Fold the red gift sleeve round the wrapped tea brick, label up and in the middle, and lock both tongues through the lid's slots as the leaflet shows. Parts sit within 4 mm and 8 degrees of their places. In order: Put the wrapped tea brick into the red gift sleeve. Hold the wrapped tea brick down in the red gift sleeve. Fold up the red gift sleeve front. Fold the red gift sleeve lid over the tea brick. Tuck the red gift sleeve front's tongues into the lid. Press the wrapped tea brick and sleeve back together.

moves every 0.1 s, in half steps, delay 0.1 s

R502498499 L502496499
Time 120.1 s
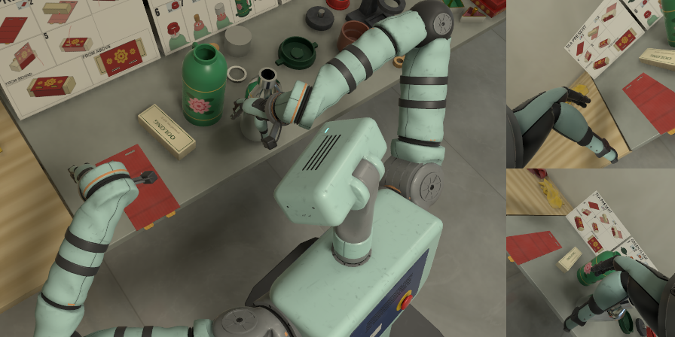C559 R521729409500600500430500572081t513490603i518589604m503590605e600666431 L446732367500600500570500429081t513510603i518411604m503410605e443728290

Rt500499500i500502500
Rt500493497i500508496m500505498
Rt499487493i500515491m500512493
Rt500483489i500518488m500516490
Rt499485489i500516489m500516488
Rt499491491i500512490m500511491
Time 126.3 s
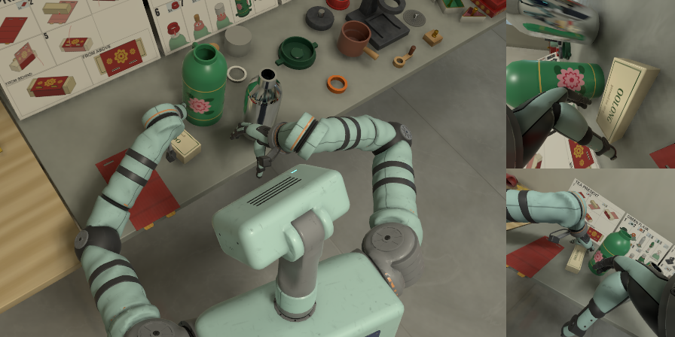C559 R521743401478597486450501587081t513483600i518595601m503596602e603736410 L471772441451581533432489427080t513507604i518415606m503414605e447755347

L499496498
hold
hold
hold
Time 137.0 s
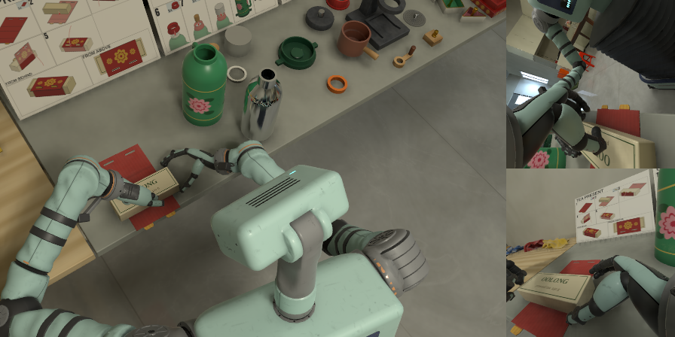C559 R479782406430550450442500581074t513496604i518583605m503582605e582790373 L465775383509596527400509504017t513482590i514441590m505463562e416754310

R497502495t500509500i500490500m500492500 L508510479477450500500t500502500i499496501
Rt500512500i500488500m500488500 L508520479477450500500
R502498499i500494500 L507530481479454501500
Rt500504500i500499500m500495500 L507540484483462499500
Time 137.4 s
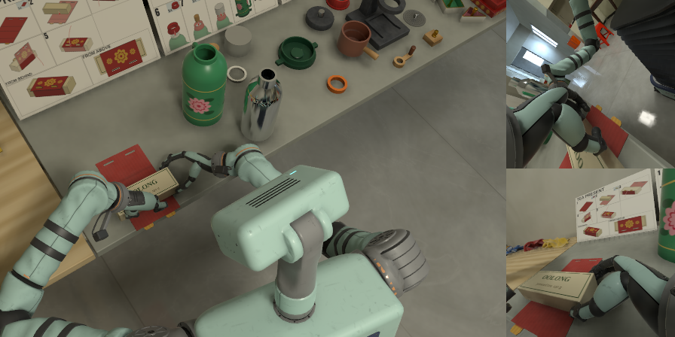C559 R478783405429550450442500582057t513504605i518574605m504574606e581791372 L466779378502599511406505466020t513483590i514438591m505463563e413751304

Rt500507500i500494500m500499499 L506538487486468499500
Rt501522498i500484499m500493499 L504532488488474500500
Rt502536493i500475497m500488498 L504520491493484500500
Rt502538491i499474496m500487498 L504510495496490500500
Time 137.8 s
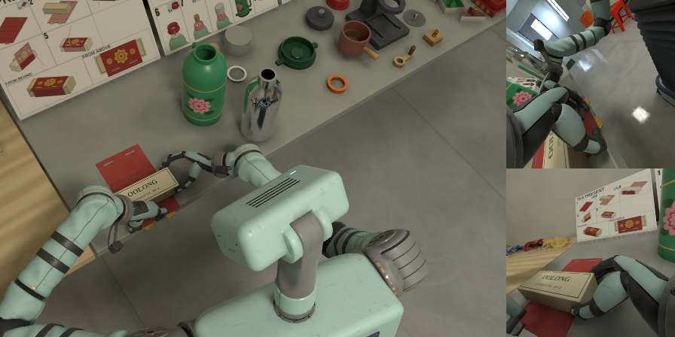C559 R478783405429550450442500582054t513506605i518572605m504573605e581791372 L467788375501600501417501444021t513484590i514438591m505463563e413753300

Rm500487498 L503504498
Rt502534493i499477497m500488498
Rt502530494i500479497m500489498 L502496499
Rt501525496i500482498m500491499
Rt501521497i500485499m500493499
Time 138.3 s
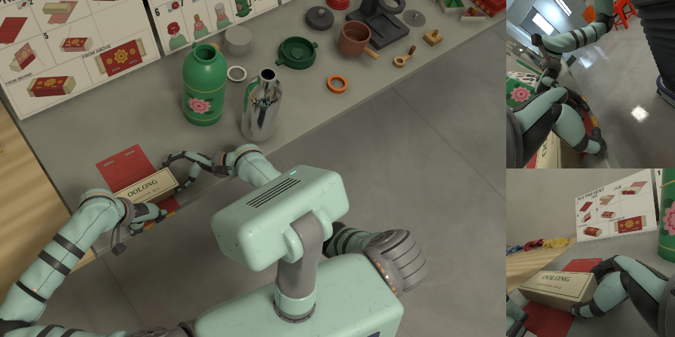C559 R478783406429550450442500582054t513506604i518572605m503573605e581791372 L467789375501600500418500443021t513484590i514438591m505463563e413753300

Rt500517498i500488499m500494499
Rt500514499i500489500m500495500
Rt500516499
R504498500t501519498i499487499m500494499
Rt501523498i499484499m500492499 L504496500
Rt501526497i499482498m500491499
hold
Rt501526496 L502498499
Rt501527495i499481497m500490498
Rt501528495 L502502499
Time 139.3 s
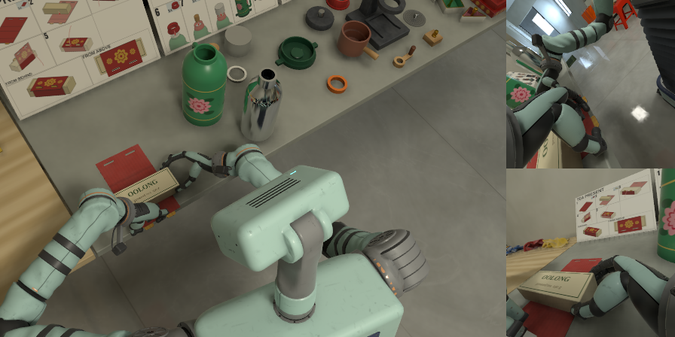C559 R478783406429550450442499582054t513506605i518572605m503573606e581791372 L468789375501600500418500443021t513484590i514438591m505463563e413753300

L503510501499500503500
Rt501527496i500482498m500491499 L503510501t501496500i500505500
Rt501525497i500483499m500492499 L502506499
Rt500523497i500484499 Li501505500
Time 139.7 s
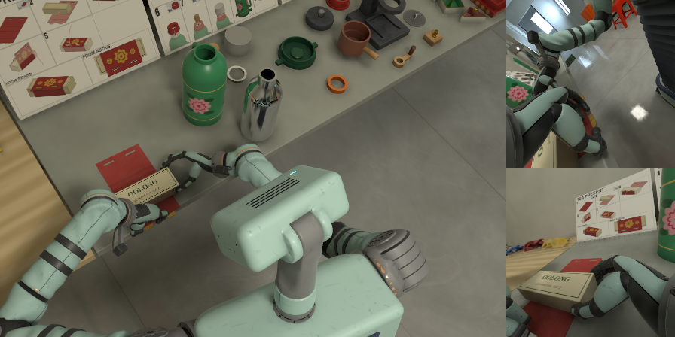C559 R478783406429550450442499582054t513506605i517572605m503572605e581791372 L467791375500600500418499443020t513483590i514438591m505463563e414754300

Rt500522498i499485499m500493499 Lt501497500i501505500
Rt500521498 L503496501i501505500
Lt500498500i500505500
Rt500524497i499484498m500492499 Lt500497500i499499500
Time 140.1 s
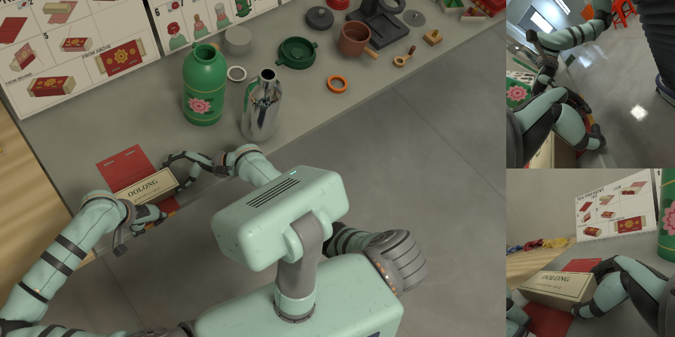C559 R478783406429550450442500582054t513506605i518572605m503573605e581791372 L467792375500600500418499443012t514479590i515445592m505463563e414755300

Rt501526496i500482498 Lt500499501i500501500
Rt501527496m500491499 Lt500499500i501503499m500500499
Lt500496498i501507497m500500497
Ri499482498 Lt500494497i501508496
R503498501 L500494500i501507497m500500497
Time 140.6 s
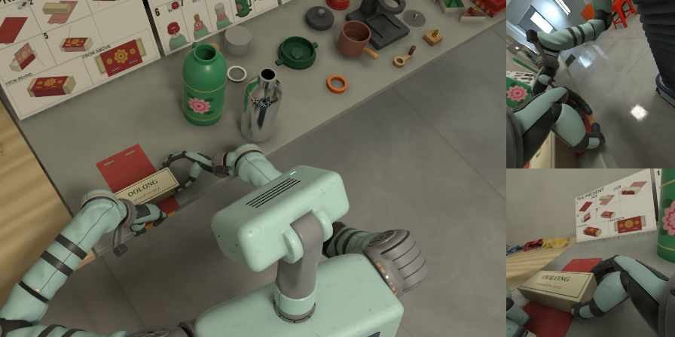C559 R479783406429550450442500582054t513506605i518572605m503572605e581791372 L468791375500600500418499443009t514477590i515448591m505463561e414754300

R503502501t500526496i499483498 L498490501499500498500t500497499i501504499m500500497
R502504499 L498484501496500498500t500498500i500503500
L499480503495500496500m500500497
L500480504492500495500
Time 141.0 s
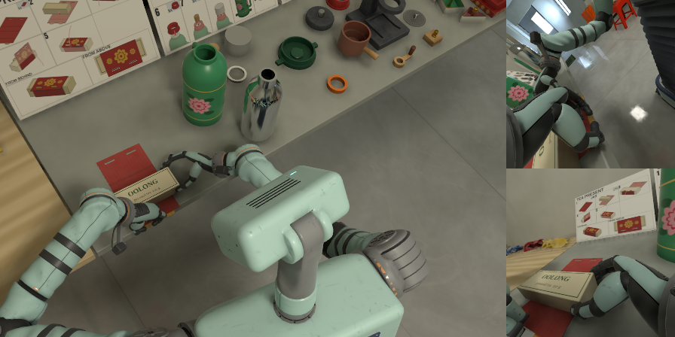C559 R479784406429550450442499582054t514506605i518572605m504572605e581791372 L467790375500600498418499443007t515475590i515448591m506463558e413753301

Rt499524497m500492499 L497476507492498495500m500500498
L495476510491498494500i501503498
Rt499523497i499484498 L492476514491500494500
L490476515491500494500
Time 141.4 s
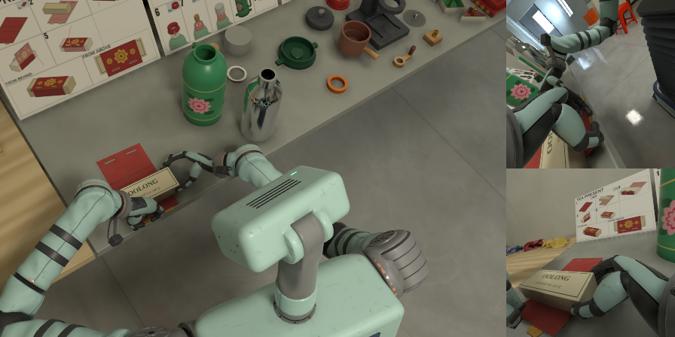C559 R479784406429550450442499582054t514506605i518572605m504573605e581791372 L467786376505600492418499442007t515475590i515449592m506463555e413750303

Rt498523497 L492478517491500494500m500500501
Rm500493499 L492482517491500494500
L490486518491500494500
L490490518492500495500m500500501
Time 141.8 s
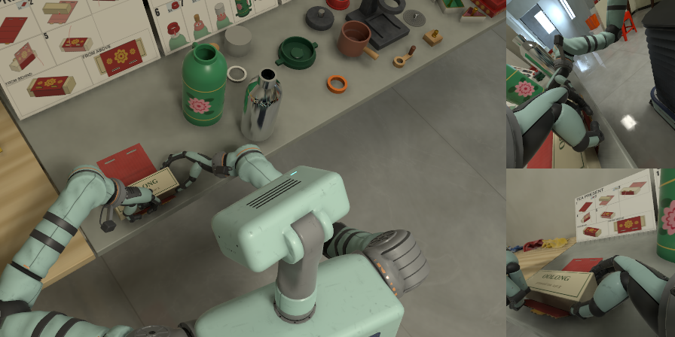C559 R479784406429550450442499582054t514506605i518572605m504573605e581791372 L464781380510598485418500443006t515475590i516449591m506463556e413747309

L489492516493500497500
L490494515495498496500
L492498514495498496500t500498500i500504499
L495500508496500498500t500499500i500502500
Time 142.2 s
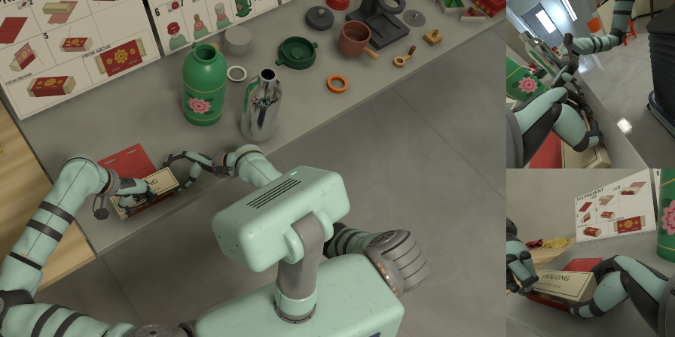C559 R479784406429550450442499582054t514506605i518572605m504573605e581791372 L462780383513597480418500442006t515474589i516449591m506463557e414747312

Rt497522497i499485499 Lt500501500i500499500
L502498496i500498500
L504496495501500502500t500503500i500496500
L499482494505496504500t500501500i500499500
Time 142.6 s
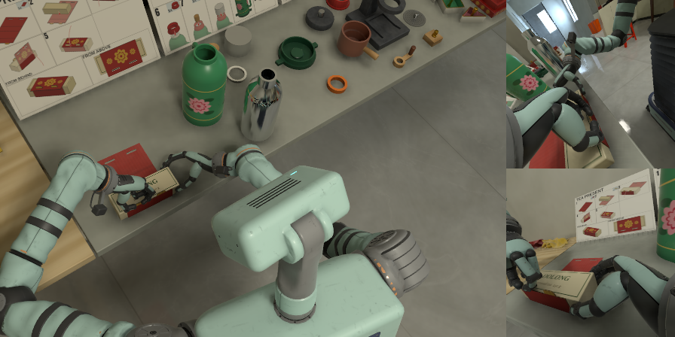C559 R479784406429550450442499582054t514506605i518572605m504573605e581791372 L461780384514597479418500443006t515475589i516450591m506463557e414747313

L487462494508486509500t500501500i500499500
L476460510507476512500t499505501i499493501m500500501
L464476536503464517500t498511502i498487501m500500503
L457492557499454517500m500500504e506488525
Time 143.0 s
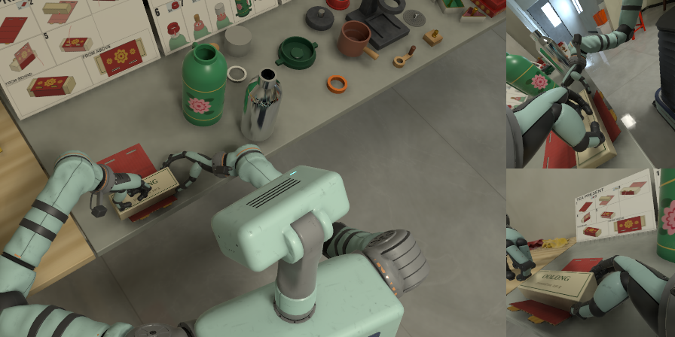C559 R479784406429550450442499582054t514506605i518572605m504573605e581791372 L458774384510598484424498435009t515477589i515447591m506463557e412742310

L455500565497452518500t499507500m500500504
L457504568497452518500
L457506568497452518500
L460512569499454517500m500500501
